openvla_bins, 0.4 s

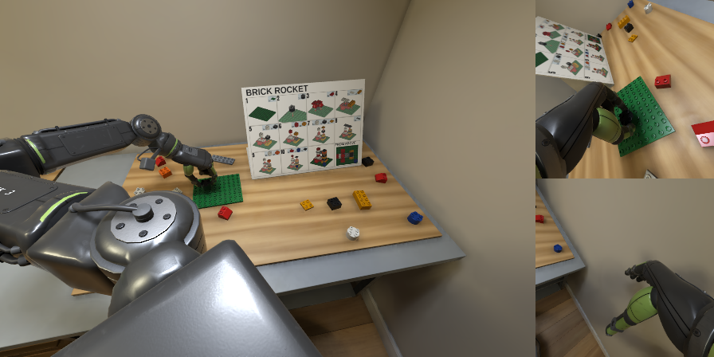R 461 131 170, 0 70 72, 78 -45 44, 96, tips 15 -12 123, 21 106 124, 4 106 125, -13 107 122, -28 104 102. L -198 13 631, 1 70 72, -98 16 -13, 14, tips 15 -27 124, 15 -67 125, 6 -45 63, -10 -43 56, -22 -42 51. Base. Head 51 46. Camera 525, 0 -70 -72

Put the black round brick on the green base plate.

128 128 128 128 128 128 255 128 128 128 128 128 128 128 128 128 128 128 128 128 128 128 127 131 131 128 129 129 0 128 128 128 128 128 128 128 128 128 128 128 128 128 128 128 128 128 128 128 128
